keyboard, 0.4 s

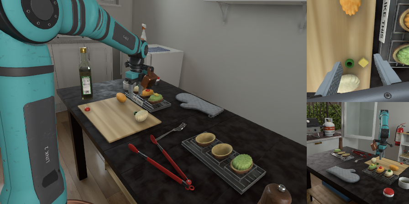R -61 371 849, 1 100 0, 61 0 80, 60. Camera 474, 3 44 90, 100 -8 0

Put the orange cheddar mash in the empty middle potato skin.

> a61 f8 w59 e11
